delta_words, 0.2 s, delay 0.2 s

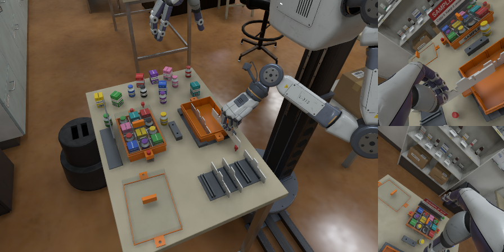R -21 300 619, 0 100 0, -90 0 -43, 96, tips 15 -12 123, 21 106 124, 4 106 125, -13 107 122, -28 104 102. L 145 642 615, -3 100 -1, 92 3 39, 0, tips 15 -40 124, 23 -54 125, 6 -53 125, -10 -41 57, -22 -40 52. Base. Camera 761, 0 72 69, 100 0 0

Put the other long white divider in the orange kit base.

R right 0 L left 35 down 1 away 92 tipleft 1t501486494i499507497m499508496r499499499l500499499 B500500500
